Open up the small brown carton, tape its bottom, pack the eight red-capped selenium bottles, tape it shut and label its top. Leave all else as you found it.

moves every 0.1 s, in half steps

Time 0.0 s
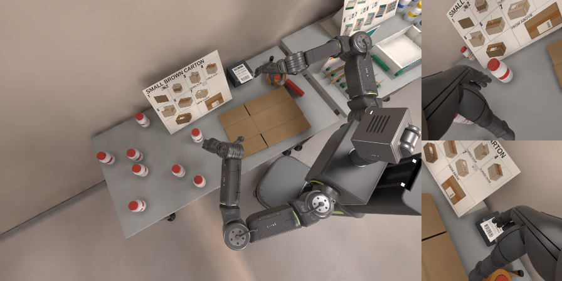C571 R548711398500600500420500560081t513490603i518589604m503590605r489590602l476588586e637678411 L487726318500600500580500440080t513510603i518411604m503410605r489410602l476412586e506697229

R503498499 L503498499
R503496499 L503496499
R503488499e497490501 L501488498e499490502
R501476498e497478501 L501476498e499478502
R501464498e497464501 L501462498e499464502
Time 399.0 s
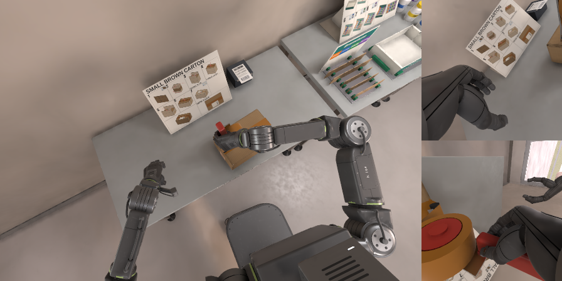C571 R498680316477567570421529446016t512523605i516553606m503551605r490549600l477547591e597657306 L438686281500600500519500402046t512490604i518431606m504431606r490431602l477429592e428654185

R515496510500494500500 B496517488
R513496509501494498500 B496517488
R512496511501494498500 B496517488
R514498512500494500500 B496517488
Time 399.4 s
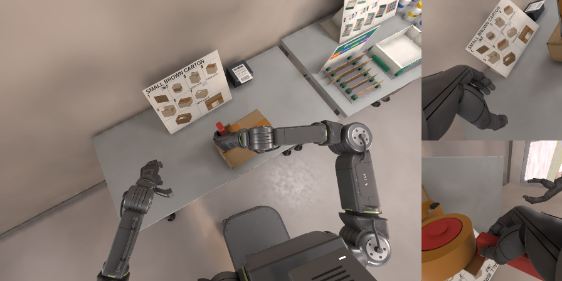C571 R497680316477567570421529446016t512523605i516553606m503552605r490549600l476547591e597657301 L435686281500600500516500401046t512490604i518431606m504431606r490431602l477429592e422654185

R514498512502494501500 B495517487
R514498512502492501500 B495518487
R515496510 B495518487
R514494512501492498500 B496518487
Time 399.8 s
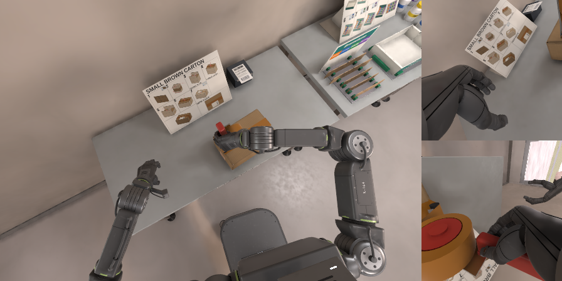C571 R498680316477567570421529446016t512523605i516553606m503552605r490549600l476547591e597659295 L433686281500600500512500401046t512490604i518431606m504431606r490431602l477429592e415654186

R514496512501492498500 B496518487
R516496513 B496518487
R514498512500494500500 B495518487
R515496510500494500500 B495518487
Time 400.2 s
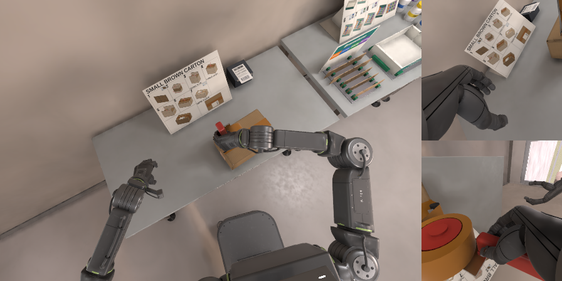C571 R497680316477567570421529446016t512523605i516553606m503552605r490549600l476547591e596659289 L430686282500600500509500400046t512490604i518431606m504431606r490431602l477429592e409654187

R515496510500492500500 B495518487
R514496512503492499500 B496518487
R513498514502492501500 B496519487
R513498514502494501500e510502499 B496519487
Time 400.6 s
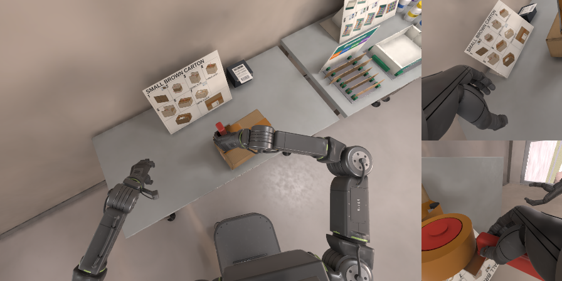C571 R497680316477567570421529446016t512523605i516553606m503552605r490549600l476547591e594660283 L426686282500600500505500400046t512490604i518431606m504431606r490431602l477429592e402654188

R514496512500494500500e505498498 B495518487
R515496510501494498500 B495518487
R517494511501492498500 B495518487
R514496512i501478490r501495498 B496519486
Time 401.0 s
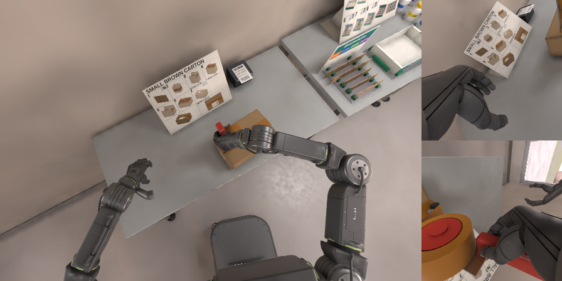C571 R497680316477567571421529446016t512523605i516553606m503552605r490549600l476547591e592660277 L424686282500600500501500400046t512490604i518431606m504431606r490431602l477429592e396654189

R513498514500492500500 B496519486
R513498514500494500500 B495518487
R514496512502492501500 B495518487
R516494509503492499500 B495518487
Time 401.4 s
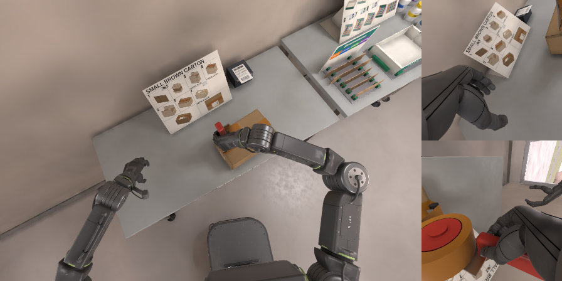C571 R497680316477567570421529446016t512523605i516553606m503552605r490549600l476547591e590661271 L421686283500600500497500400046t512490604i518431606m504431606r490431602l477429592e389654191

R515496510 B496518487
R512498511501494498500 B496518487
R511498513500494500500 B496518487
R514498512500492500500 B495518487
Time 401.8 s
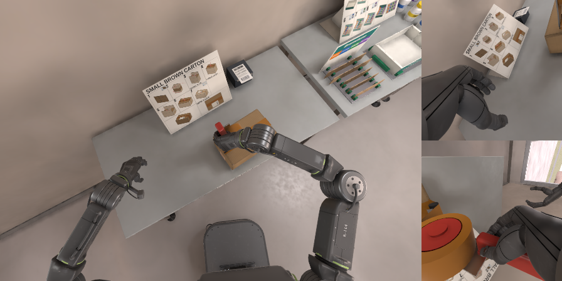C571 R497680316477567571421529446016t512523605i516553606m503552605r490549600l476547591e587662266 L418686284500600500494500400046t512490604i518431606m504431606r490431602l477429592e383654194

R513496509 B495518488
R516496509503494499500 B495518487
R513496509501494498500 B496517487
R514496512501492498500 B496517488
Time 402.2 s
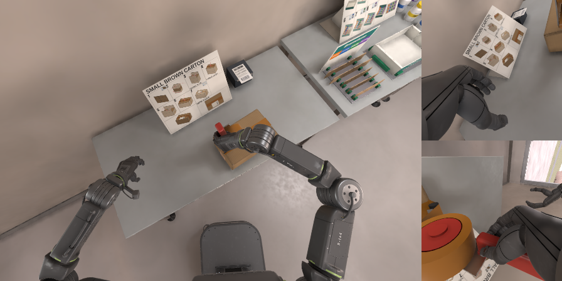C571 R497680316477567571421529447016t512523605i516553606m503552605r490549600l476547591e583663260 L415686284500600500489500401046t512490604i518431606m504431606r490431602l477429592e377654196

R514496512500492500500 L503498499 B496517488
R512496511 B496517488
R511496508502494501500 B496517488
R513496509503494499500m501493497r500496498l501499500 B496517488
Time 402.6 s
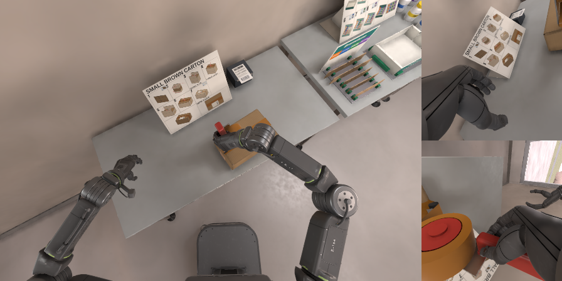C571 R497680316477567570421529446016t512523605i516553606m503552605r490549600l476547591e579664255 L412686286500600500486500401046t512490604i518431606m504431606r490431602l477429592e371654198

R512496511501494498500 B496516488
R510496510501494498500 B496516488
R512498511500494500500 B496516489
R511498508502494501500 B496516489
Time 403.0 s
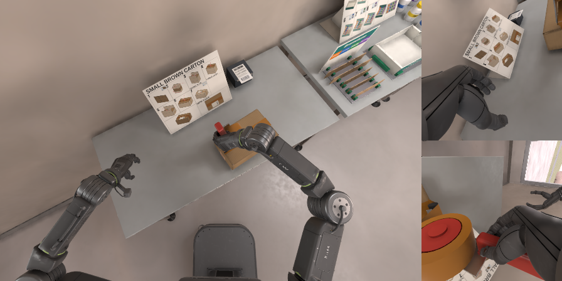C571 R497680316477567570421529446016t511523605i516553606m503552605r490549600l477548591e575664251 L409686287500600500483500401046t512490604i518431606m504431606r490431602l477429592e365654200

R511498508500494500500 B496515489
R511496508501494498500 B496515489
R513496509501494498500t499536482 B496515489
R511496508 B496515489
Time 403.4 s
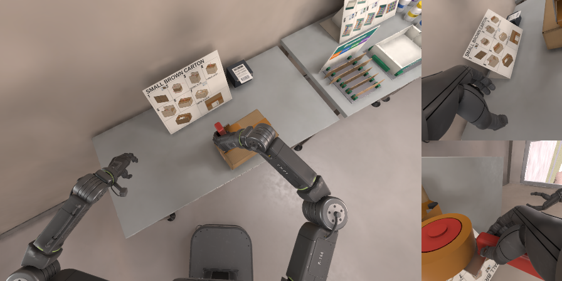C571 R497680316477567570421529446016t511523605i516552606m503551605r490549600l477548591e571664247 L407686287500600500480500402046t512490604i518431606m504431606r490431602l477429592e360654203

R510496508502494501500 B496514490
R511496506 B497514490
R511496506503494499500 B497514490
R511496508501496498500 B497513490
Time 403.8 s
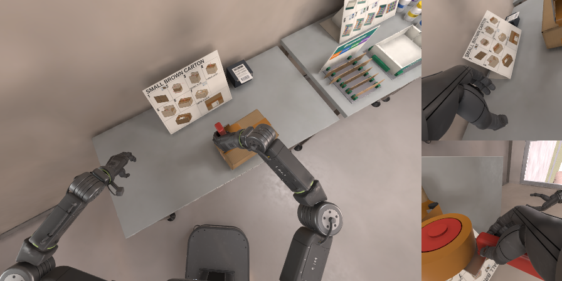C571 R497680316477567571421529446016t512523605i516552605m503551605r490549600l477547591e567665244 L405686288500600500477500403046t512490604i518431606m504431606r490431602l477429592e356654205

R510496508501494498500 B496513491
R511496506 B497513491
R511496506500494500500 B497513491
R508496507 B497512491
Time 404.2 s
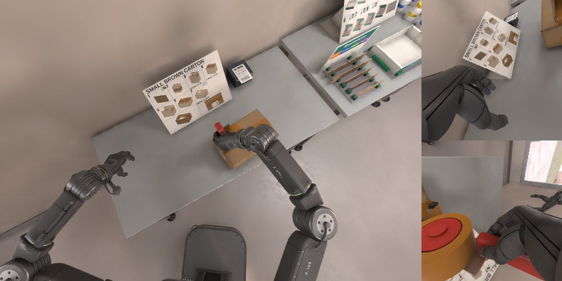C571 R497680316477567570421529446016t512523605i516552605m503551605r490549600l477547591e563665241 L403686289500600500474500403046t512490604i518431606m504431606r490431602l477429592e351654207

R510498508500496500500 B497511492
R509496505503496499500 B497511492
R510496503503496499500 B497511492
R509496505503496499500 B497511492
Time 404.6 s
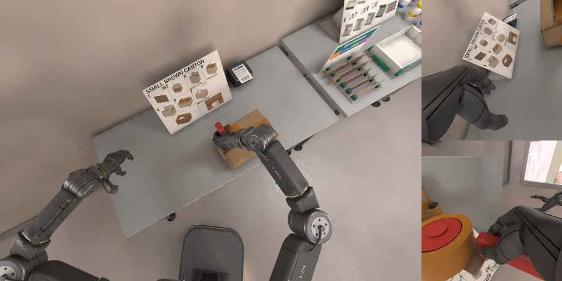C571 R497680316477567570421529446016t512523605i516553605m503551605r490549600l477547591e559665238 L402686290500600500472500404046t512490604i518431606m504431606r490431602l477429592e348654209

R507496504501496498500 B498510493
R507496504500496500500 B498510493
R509496505500496500500 B498509493
R509496505 B497509493
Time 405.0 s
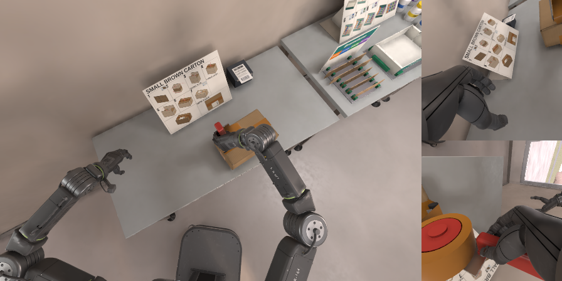C571 R497680316477567570421529446016t512523605i516552605m503551605r490549600l477547591e555665237 L400686291500600500470500405046t512490604i518431606m504431606r490431602l477429592e345654211

R508496502503496499500t500536481 B497509494
R506496501 B498509494
R504496500 B498508494
R505498503500498500500 B498507495
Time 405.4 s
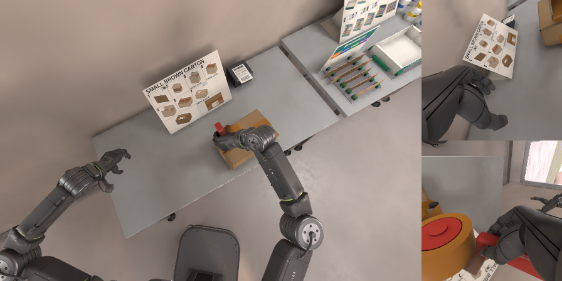C571 R497680316477567571421529446016t512524604i516553606m503552605r490549600l477547591e552665235 L398686292500600500468500405046t512490604i518431606m504431606r490431602l477429592e342654213

R508498502500498500500 B498507495
R506496501500496500500 B499507495
R506496501 B499506495
B498505496
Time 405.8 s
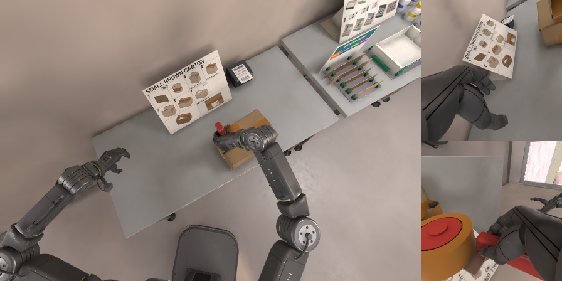C571 R497680316477567570421529446016t512524604i516553606m503552605r490549600l477547591e549664234 L398686292500600500467500406046t512490604i518431606m504431606r490431602l477429592e340654214

R506496501501498498500 B498505497
B499505497
R505496498 B499505497
R504498500 B499504497
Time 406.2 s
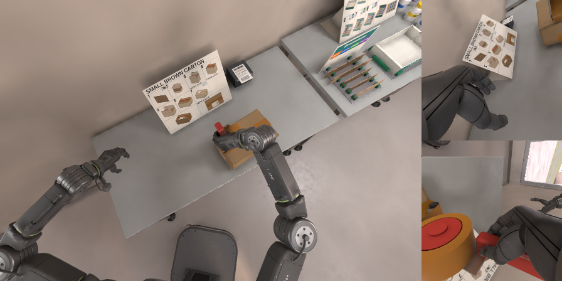C571 R497680316477567570421529446016t512524604i516553606m503552605r490549600l477547591e547664233 L397686292500600500466500406046t512490604i518431606m504431606r490431602l477429592e339654215

R503498499500498500500 B499503497
R504496497 B499503498
B499503498
hold
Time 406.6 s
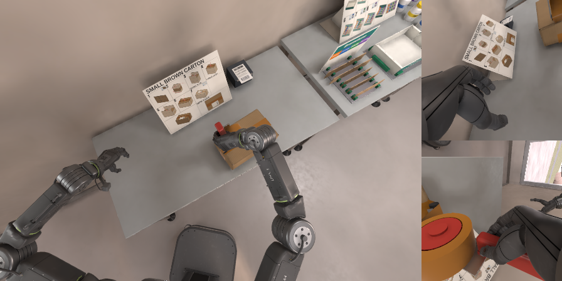C571 R497680316476567570421529446016t512524604i516553606m503552605r490549600l477547591e546664233 L396686293500600500465500406046t512490604i518431606m504431606r490431602l477429592e338654216

R501496498 B500502499
B500501499
hold
hold
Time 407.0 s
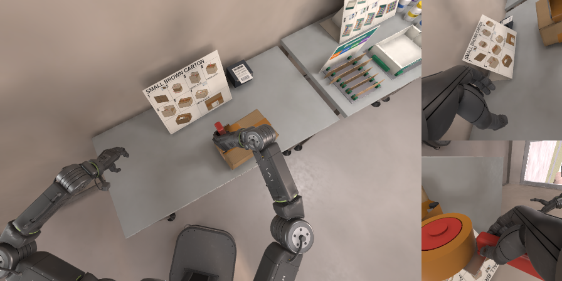C571 R497680316477567570421529446016t512524604i516553606m503552605r490549600l477547591e545664233 L396686293500600500465500406046t512490604i518431606m504431606r490431602l477429592e337654216

hold
L502500496
Re494502503 L500506496e503506504
R500494496e491506504 L501514498e503514504
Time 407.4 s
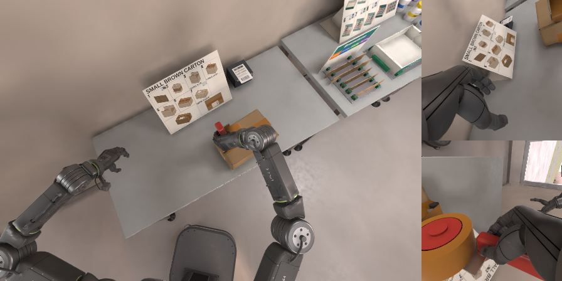C571 R497680316477567570421529446016t512524604i516553606m503552605r490549600l477547591e545664233 L396686293500600500465500406046t512490604i518431606m504431606r490431602l477429592e337654216

Re488510505 L502524496e503526504
Rt500536482r500497499l500500501e485514506 L502534496e503534504
Re484514505 L502542496e503542504
Re483512502 L500548496e503548504
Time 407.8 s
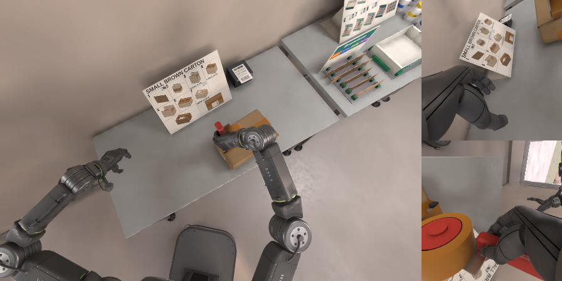C571 R497680316477567570421529446016t512524604i516553606m503552605r490550600l477548592e544666233 L396691293500600500465500406046t512490604i518431606m504431606r490431602l477429592e337659216

Re481506501 L501550498e503552504
Rr501496499l500501499e482500499 L501550498e503552504
R503496495e481498497 L502550496e503550504
Re481496497 L502546496e501546503
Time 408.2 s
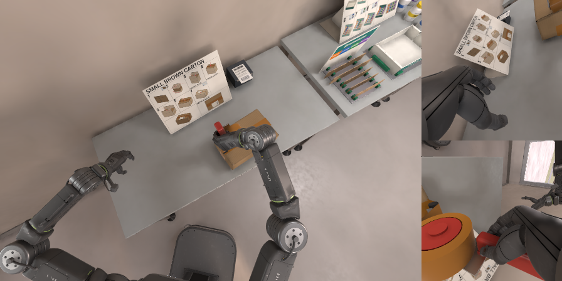C571 R497680316477567570421529446016t512524604i516553606m503552605r490550600l477549592e542667233 L396699293500600500465500406046t512490604i518431606m504431606r490431602l477429592e337667216

R503498495t499535482m500493497l500498499e481496497 L502540496e501540503
Re483498498 L502530496e500530504
L502520496e501520503
hold
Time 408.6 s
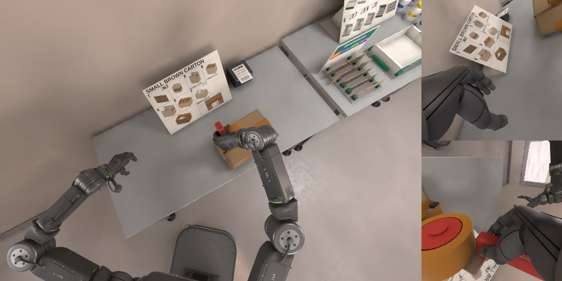C571 R497680316477567570421529446016t512524604i516553606m502552605r490550600l477548591e540667232 L396704293500600500465500406046t512490604i518431606m504431606r490431602l477429592e337673216

hold
hold
hold
R484500484507498488500e506488494 Lt500495500i500505499m500506499r500505500l500506500
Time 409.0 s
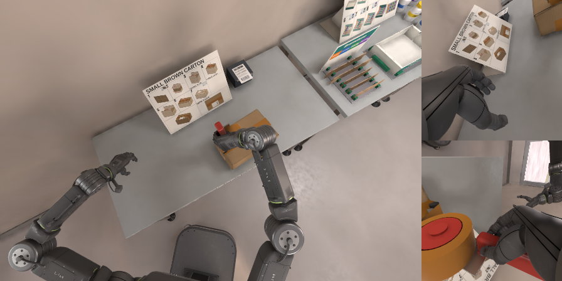C571 R497680316477567570421529446016t512524604i516553606m502552605r490550600l477548591e540667232 L397705293500600500465500406046t512490604i518431606m504431606r490431602l477429592e337673216

R467504473512496477500e513476484 Lt500490500i500510499m500511499r500511500l500511500
R453508461517496468500e518468480 Lt500489500i500512500m500512500r500512500l500512500
R447510455518494467500e513466480 Lt500490500i500509500m500505500r500505500l500505500
R445510454519494465500 Lt500497500i500504500m500504500r500505500l500504500
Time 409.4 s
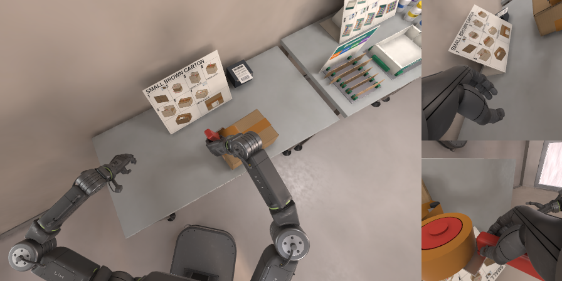C571 R490681312485565575428545447016t512524604i516553606m502552605r490549600l477547591e542663229 L396705293500600500465500406023t512479604i518443605m504442605r490441602l477441592e337673216

R445510454519494465500 Lt500497500i500502500
R444510456520494463500 L501498498t501497499i500502500
R445510454520494463500 Lt501487496i500508498m500504499r500501500
R445510454520494463500 Lt500498500i500501500m500501500
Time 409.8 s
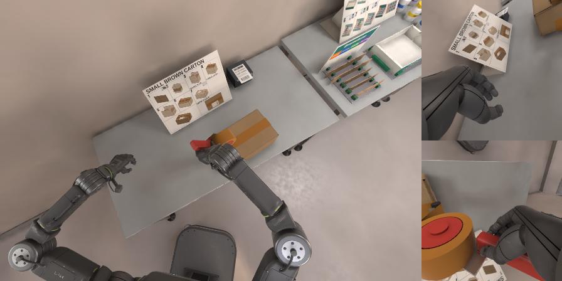C571 R482683306495559581440563451016t512524604i516553606m502552605r490549600l477547591e542657227 L396705293500600500465500406011t513471603i518448604m504446605r490445602l476443592e337673216

R445512454519494465500i500477490l500500501 Lt501491498i500504499m500503499
R446520457519494465500 Lt499506502i500496501m500499501
R449530461521496466500
R450536462522498464500i497480492
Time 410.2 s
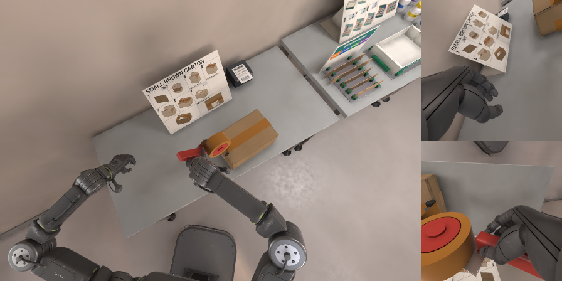C571 R474686301502552585452576455016t512523604i521553606m503552605r490550600l477548592e537652227 L396705293500600500465500406015t513473604i518446605m504446605r490445602l476443592e337673216

R452538462522498464500
R452540462522498464500
R451540464522498464500
R451542464522498464500
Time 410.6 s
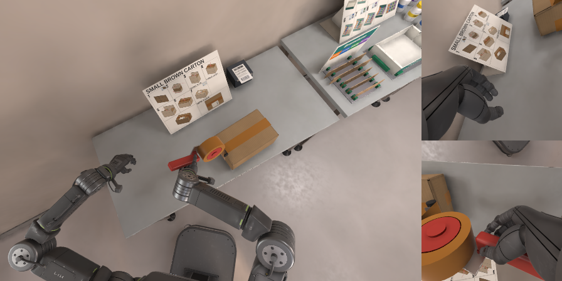C571 R466693296511540591470589465016t513524604i521553606m503552605r490550600l477548592e530647227 L396705293500600500465500406018t512476604i518445605m504445606r490445602l476443592e337673216

R451542464522498464500 L506496501
R458548468521500466500 L533484523503506495500
R465552472520500468500 L567472548506510489500
R472554476520500468500 L595460568509516484500
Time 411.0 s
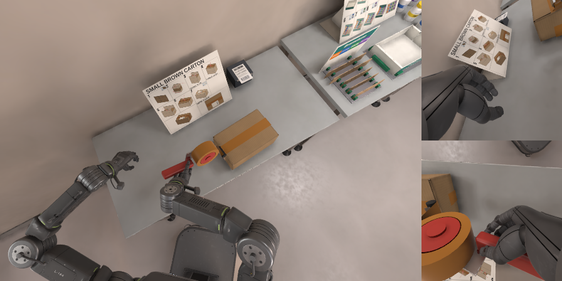C571 R459700292517527595487596475016t513524604i521553606m503552605r490550600l477548592e519645228 L401703297503600501462502407018t512476604i518445605m504445606r490445602l476443592e339671219

R475556479520500468500e435522519 L609456580508516481500
R475558479520498468500e438538526 L614454583509518480500
R475558479520500468500e443552530 L616454584509518480500
R473556478520500468500t500536483m501493498l501499499e441556529 L616452584511518481500
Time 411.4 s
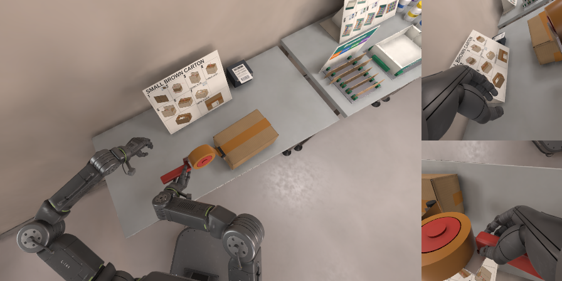C571 R456708290520517597501598483016t512524604i521553606m503552605r490550600l477548592e509649231 L416697308511599503455508411018t512476604i518445605m504445606r490445602l476443592e350664231

R475554479519500469500 L616452584511518481500
R482538483514500478500 L616452584511518481500
R491522488 L617458582511516481500
L620486568509512484500e600502568
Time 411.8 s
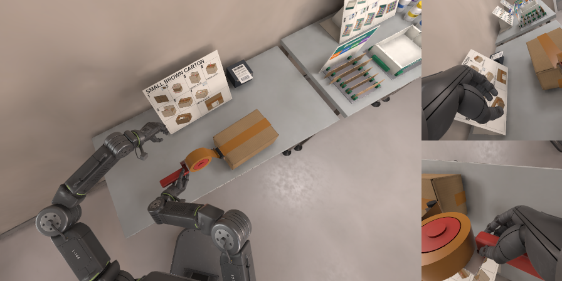C571 R453715288521507597514599490016t513523605i521553606m503552605r490550600l478548591e502655234 L434690321521598506448516416018t512476604i518445605m504445606r490445602l476443592e364661243

Rt500536482i495479491 L623518551e595504556
L624544536
L624556527
L625562525
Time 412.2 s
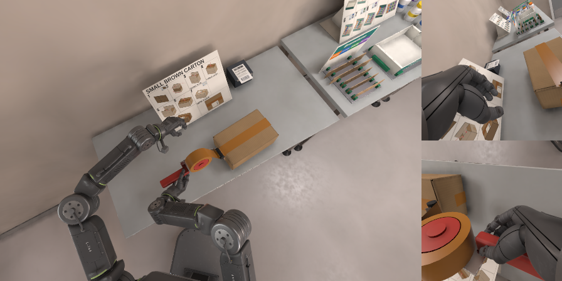C571 R453715287521507597514599490016t513523605i521553606m503552605r490550600l478548591e501655234 L452694329525596507446520418018t512476604i518445605m504445606r490445602l476443592e379662251

L626564523
L626566523
L626566523e621536532
L626566523
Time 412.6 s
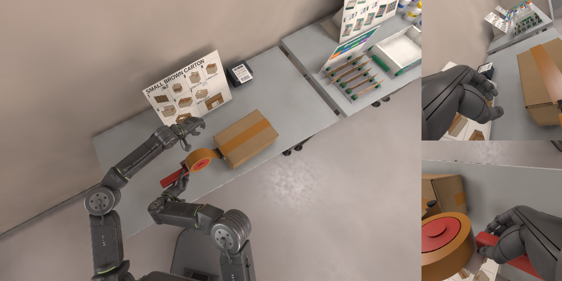C571 R453715287521507597514599490016t513523605i521553606m503552605r490550600l478548591e501655234 L474706333526596507446520418018t512476604i518445605m504445606r490445602l476443592e395666257

L620562522
L590546515
L553526506
R499498497502500496500t501536482i495478490m500493497
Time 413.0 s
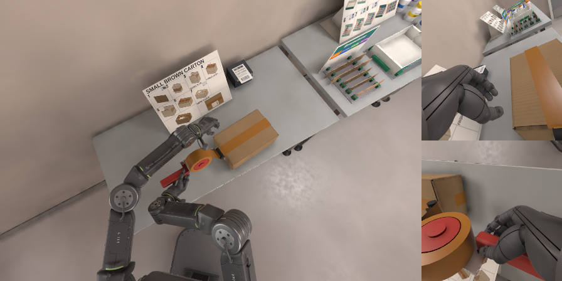C571 R453715287521507597514599490016t513523605i521553606m503552605r490550600l478548591e501655234 L487713336526596507446520418018t512476604i518445605m504445606r490445602l476443592e411672259

hold
hold
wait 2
R502496496
L503498495
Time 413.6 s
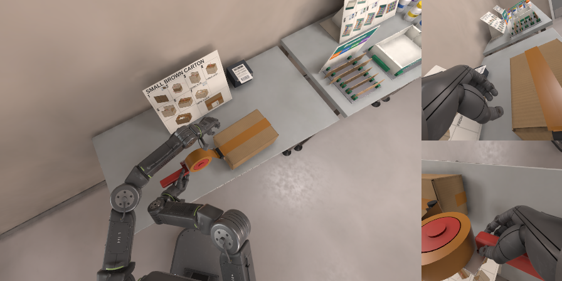C571 R453715287521506597515598490016t513523605i521552606m503551605r490550600l478548591e501655234 L487713336526596507447521418018t512476604i518445605m504445606r490445602l476443592e412673259

R502494496
L505498496
Ri495477490r500495498
L502498496
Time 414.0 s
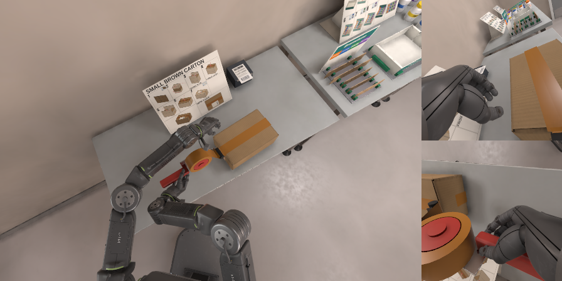C571 R453715287521506597515598490016t514524605i519553606m503551605r490549600l478548591e501655234 L488713336526596507447521418018t512476604i518445605m504445606r490445602l476443592e412673259

hold
hold
R500506500508500502500 L509526496
R500518500515500506500 L518556496
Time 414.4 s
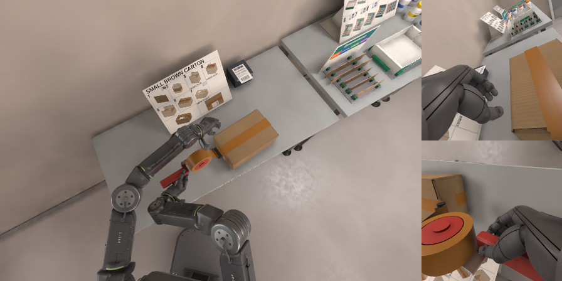C571 R453715288521505598514599492016t515524605i518554606m503551605r490548599l478547591e501655234 L488714336526596508447521418018t512476604i518445605m504445606r490445602l476443592e412673259

R499528502519500508500 L527582496500498500500
R499530502520500509500 L529590497
R499526502 L525572496
R500522500 L515550494
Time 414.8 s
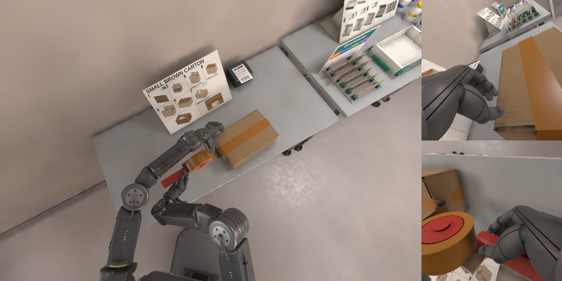C571 R453720288522498598510600500016t515524605i518554606m503551605r490548599l478547591e499658235 L492727336526596507447520418018t512476604i518445605m504445606r490445602l476443592e416680260

R501520498e501522510 L509530491
R502518496t498535482i499475489m501494498r501498500l499500500 L505522491
R503518499 L503518490
R503518499 L502518492
